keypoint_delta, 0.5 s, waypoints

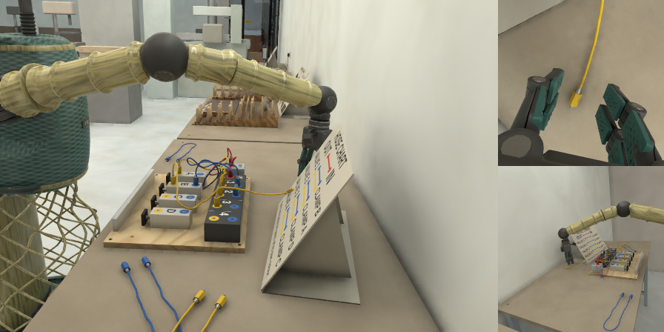R 213 436 1193, -5 100 -4, -65 0 76, 54. Base. Camera 501, 1 33 94, 100 -3 0

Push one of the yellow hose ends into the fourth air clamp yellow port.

R499522498482501518516501484 B500500500
